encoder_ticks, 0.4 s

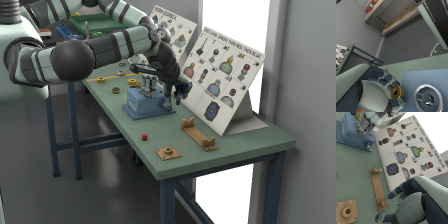R joints 162 72 27 117 50 -15 -79, 449 -312 172, 0 0 -100, 82 58 0, 20, tips 13 16 105, 13 62 105, 5 37 62, -9 34 55. L joints 115 1 35 70 -5 -65 -108, 487 -18 93, 0 0 -100, 67 74 0, 19, tips 13 -24 104, 20 -55 105, 5 -55 105, -9 -36 47. Torso joints 754. Base. Camera -51 -1400 695, 37 83 -42, 92 -40 1
3887,2862,2357,3383,2620,1876,1152,20,13,16,105,13,62,105,5,37,62,-9,34,55,3356,2062,2448,2842,1994,1307,817,19,13,-24,104,20,-55,105,5,-55,105,-9,-36,47,754,0,0,2048

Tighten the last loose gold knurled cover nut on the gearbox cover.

3887,2861,2358,3384,2620,1876,1154,20,13,16,105,13,63,105,5,37,62,-9,34,54,3293,1933,2367,2633,1880,1045,639,20,13,-23,104,20,-56,105,5,-56,104,-9,-36,47,754,0,0,2048
